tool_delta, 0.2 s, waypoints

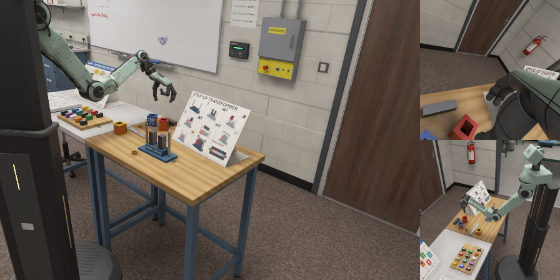R -240 494 1685, 0 100 1, 100 0 1, 69, tips 19 12 149, 31 100 150, 8 100 150, -13 48 80. Base. Camera 1569, 3 40 92, 100 -7 0

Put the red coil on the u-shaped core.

R499503537500499509499t500500500i500500500m500500500r500500500
